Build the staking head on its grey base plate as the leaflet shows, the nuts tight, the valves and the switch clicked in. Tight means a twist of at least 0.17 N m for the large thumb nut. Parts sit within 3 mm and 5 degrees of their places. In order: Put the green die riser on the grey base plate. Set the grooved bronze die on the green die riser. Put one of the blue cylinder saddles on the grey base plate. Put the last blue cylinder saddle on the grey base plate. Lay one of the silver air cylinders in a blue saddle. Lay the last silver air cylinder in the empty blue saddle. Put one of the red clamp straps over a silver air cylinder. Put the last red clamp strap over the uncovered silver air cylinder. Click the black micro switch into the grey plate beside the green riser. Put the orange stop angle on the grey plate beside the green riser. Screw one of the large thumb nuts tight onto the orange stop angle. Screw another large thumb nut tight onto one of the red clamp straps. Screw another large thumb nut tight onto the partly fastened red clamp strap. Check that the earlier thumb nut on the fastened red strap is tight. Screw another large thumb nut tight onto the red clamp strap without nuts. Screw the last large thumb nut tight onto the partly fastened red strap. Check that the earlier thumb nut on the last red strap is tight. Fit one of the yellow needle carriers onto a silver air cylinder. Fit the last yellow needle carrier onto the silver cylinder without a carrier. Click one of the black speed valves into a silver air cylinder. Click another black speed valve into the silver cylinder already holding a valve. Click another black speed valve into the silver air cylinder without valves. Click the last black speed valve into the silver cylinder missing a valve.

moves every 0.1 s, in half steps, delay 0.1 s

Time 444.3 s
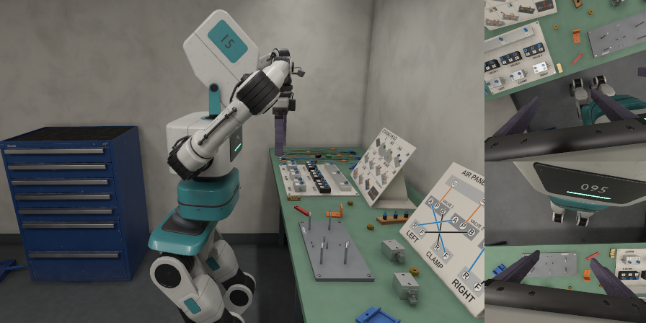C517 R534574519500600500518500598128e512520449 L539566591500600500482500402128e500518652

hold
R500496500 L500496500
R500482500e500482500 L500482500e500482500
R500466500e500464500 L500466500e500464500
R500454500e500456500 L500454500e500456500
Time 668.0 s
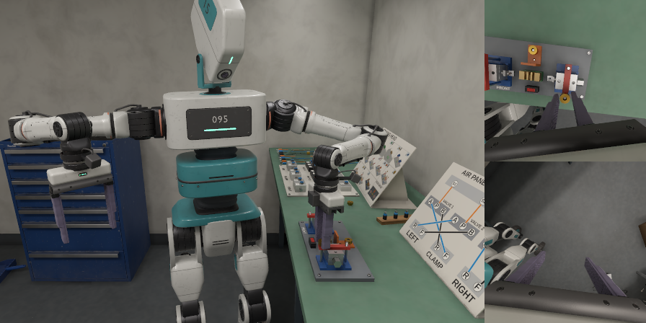C517 R407603432500600500423500436100e349547479 L560633466500600501535500406031e610567522

L500500500500388500500
L500500500500386500500
L500500500499386499500
L500500500499388499500
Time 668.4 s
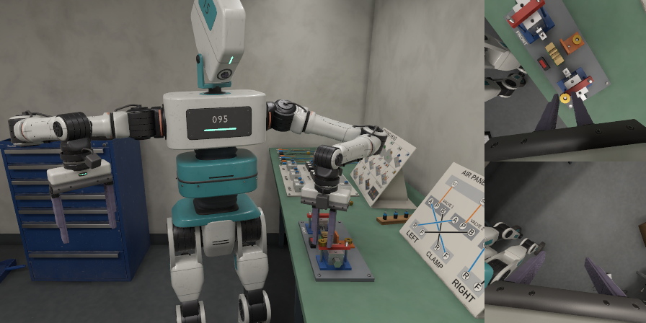C517 R407603432500600500423500436100e349547479 L560633466500600501594500466031e610568522

L500500500500388500500
L500502500500388500500
L499500499500388500500
L499500501500386500500
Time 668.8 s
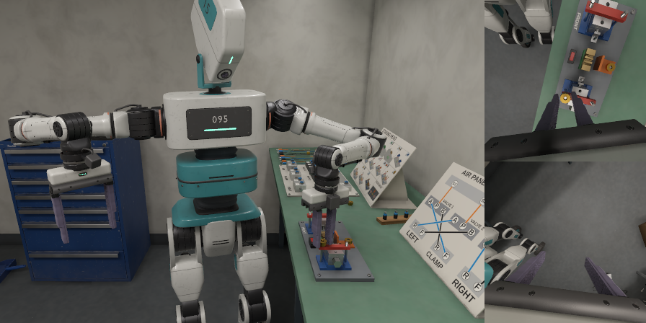C517 R407603432500600500423500436100e349547479 L560633466500600500588500548031e609570523

L500500500500386500500
L500500500500388500500
L500500500500388500500e499500499
L500500500500390500500
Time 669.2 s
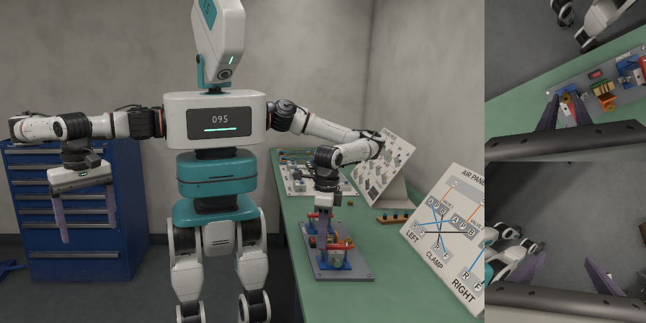C517 R407603432500600500423500436100e349547479 L560633466500600500520500598031e609572523

L501500499500398500500
L500500500500416500483
L500500500500450500500
hold
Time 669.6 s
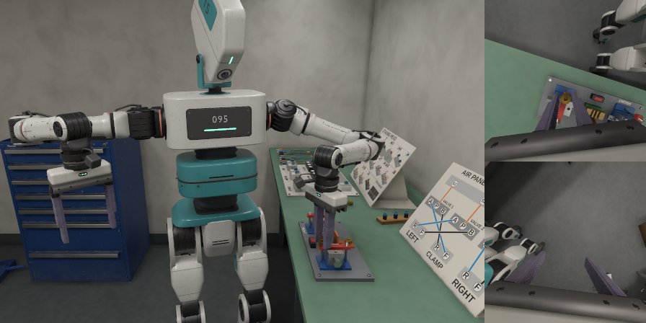C517 R407603432500600500423500436100e349547479 L560633466500600499453500588031e609573524

hold
hold
hold
L501500499500506500500
L501500499500536500500
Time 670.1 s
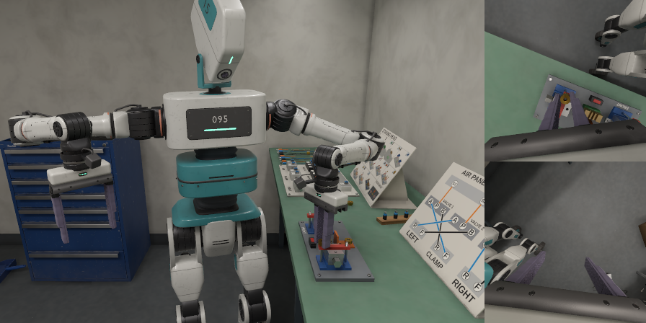C517 R407603432500600500423500436100e349547479 L560633466500600500451500587023e608573524

L501500499500570500500
L501500499500594500500
L501500499500606500500
L501500499500612500500
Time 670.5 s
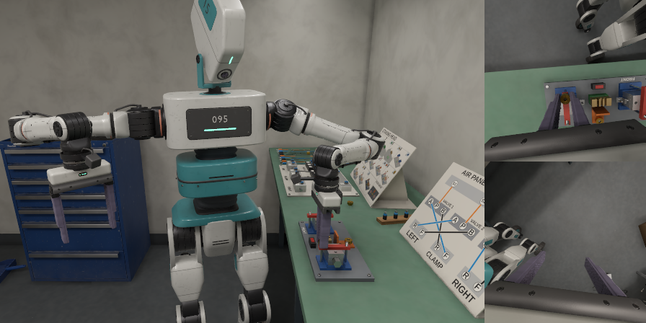C517 R407603432500600500423500436100e349547479 L560633467500600500505500600023e609572523

L500500497500614500500
L500500497500614500500
L500500497500614500500
L500500497500614500500
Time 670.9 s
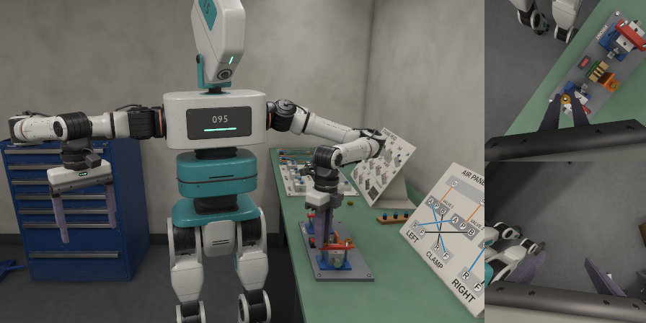C517 R407603432500600500423500436100e349547479 L560633467500600500578500562023e609571523

L500500497500614500500e504488499
L499500496500614500500
L499500496500614500500
L499500496499616501500
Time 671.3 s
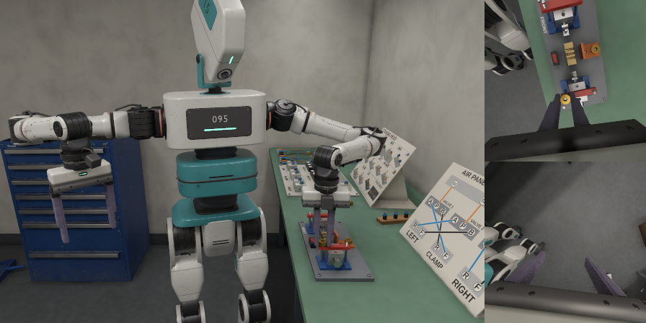C517 R407603432500600500423500436100e349547479 L560633467500600501598500481023e610569523

L499500496499616501500
L499500496499614501500
L497500497499614501500
L497500497500614503500
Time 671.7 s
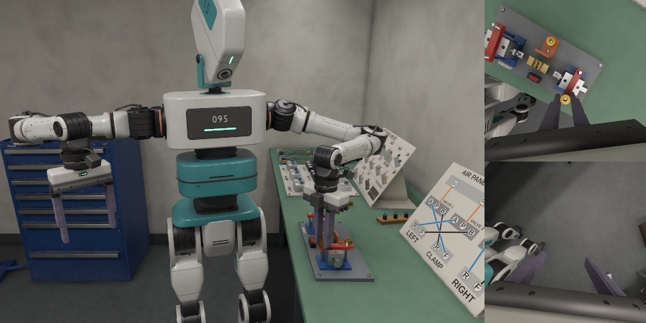C517 R407603432500600500423500436100e349547479 L560633467501600500550500413023e610568522

L497500497501614501500e503490497
L497500497500614500500
L496500498500614500500
L496500498501614501500
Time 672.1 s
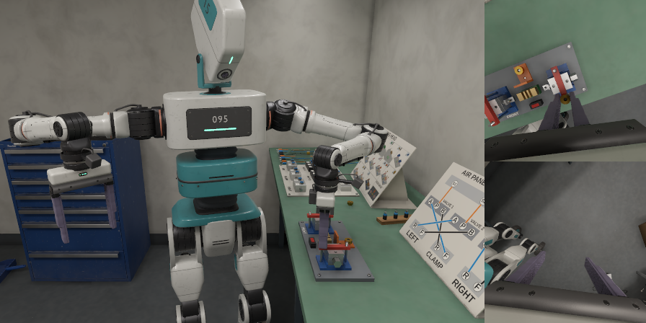C517 R407603432500600500423500436100e349547479 L560633466501600500467500406023e610566522

L496500498501616501500
L497500500500616500500
L497500500500614500500
L497500500500614500500e502486496
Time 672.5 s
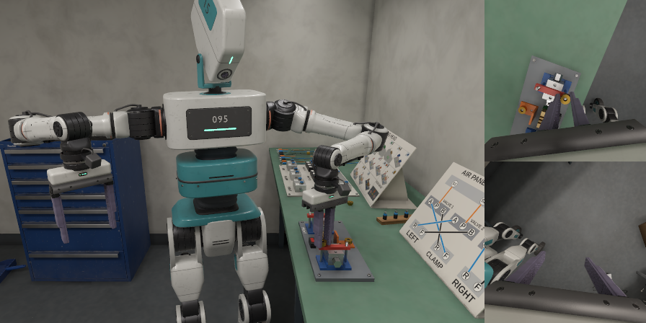C517 R407603432500600500423500436100e349547479 L560634466500600500407500464023e610565522

L497500500500612500500
L497500500500600500500
L500500500500584500500
L500500500500550500500
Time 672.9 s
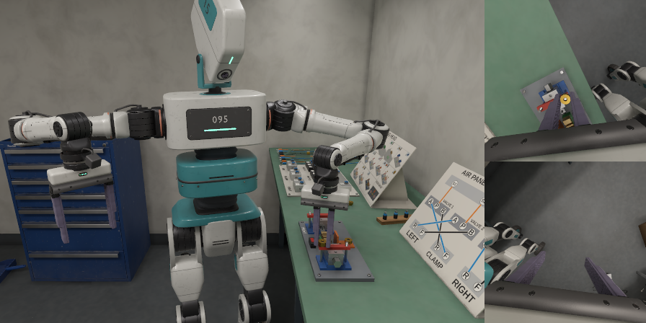C517 R407603432500600500423500436100e349547479 L560634466500600499409500541023e611563522

L500500500500518500500
hold
hold
L500500500500498500510
L500500500500498500508
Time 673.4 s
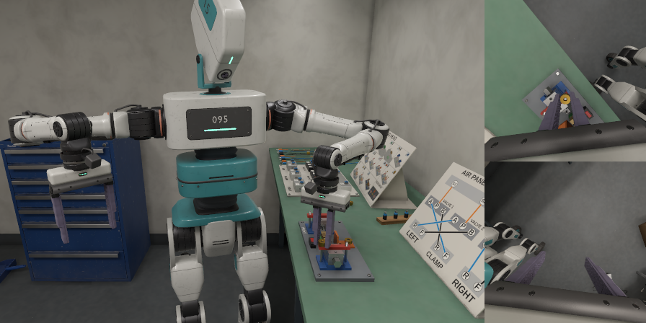C517 R407603432500600500423500436100e349547479 L560634466500600499416500554023e611563522

hold
hold
L500500500500496500500
L500500500500468500500
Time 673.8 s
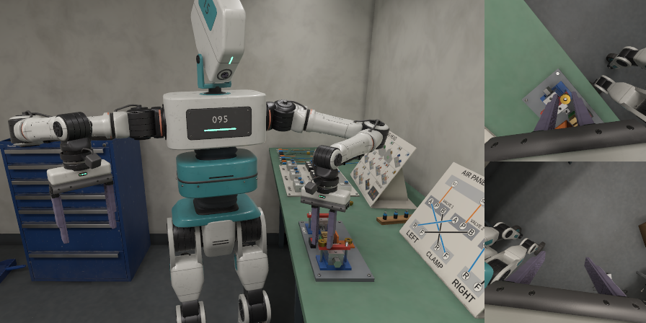C517 R407603432500600500423500436100e349547479 L560634466500600499415500553031e611563522

L500500500500438500500
L500500500500416500500
L500500500500404500500
L500500500500400500500
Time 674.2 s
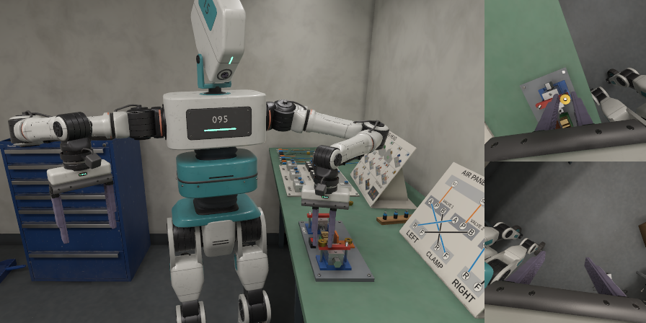C517 R407603432500600500423500436100e349547479 L560634466500600499401500515031e611564522

L500500500500398500500
L500500500500398500500
L500500500500398500500
L500502500500398500500
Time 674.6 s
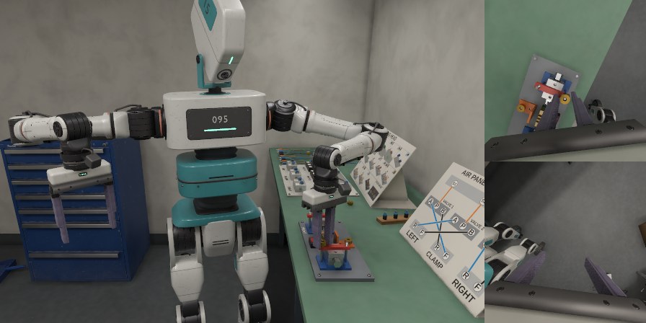C517 R407603432500600500423500436100e349547479 L560633466501600500419500442031e610565522

L500500500500400500500e500500500
L500500500500410500500
L500500500499424501483
L500500500499454501500
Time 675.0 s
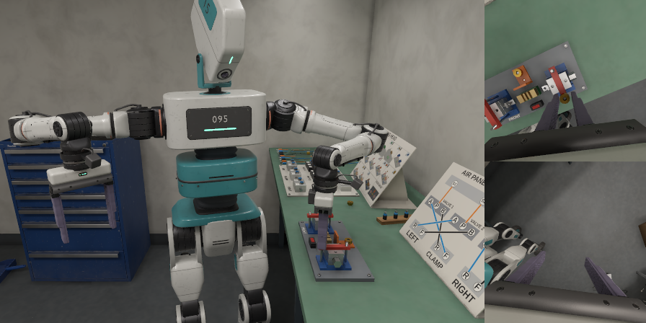C517 R407603432500600500423500436100e349547479 L560634466501600500479500402031e610566522

hold
hold
hold
hold
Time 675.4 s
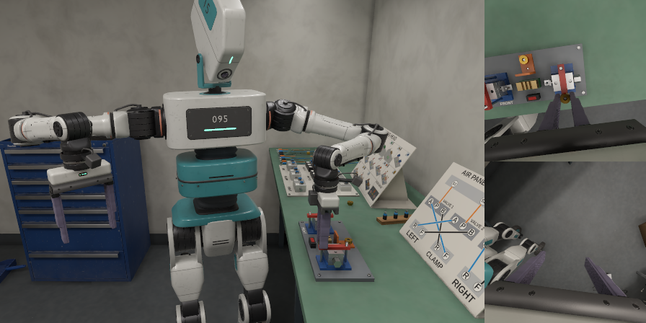C517 R407603432500600500423500436100e349547479 L560634467500600500499500400023e610566522

L500500497500506500500
L500500497500532500500
L500500497500562500500
L500500497500586500500
